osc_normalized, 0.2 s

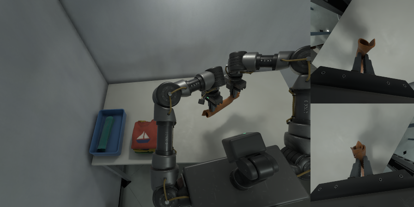R 498 -230 225, -19 -8 -98, -91 -35 21, 10. L 442 -82 225, -20 -7 -98, 92 34 -21, 8. Base. Camera -11 212 1074, 56 1 -83, -19 -97 -14

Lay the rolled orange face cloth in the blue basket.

[0.000, 0.000, 0.000, 0.000, 0.000, 0.000, 0.90, -0.001, 0.004, 0.004, -0.002, 0.000, 0.005, 0.92, 0.000, 0.000, 0.173]
